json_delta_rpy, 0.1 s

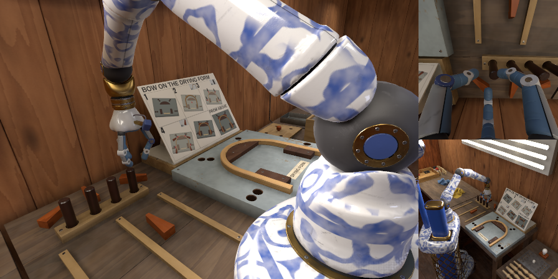R 415 -404 132, 1 -1 -100, 98 20 1, 40, tips 0 -28 147, 24 14 147, -24 14 147. Base. Camera 283 223 414, -13 -92 -37, -98 17 -6

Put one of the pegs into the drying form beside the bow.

{"arm": {"position": {"x": 2.9, "y": 0.4, "z": -6.3}}}
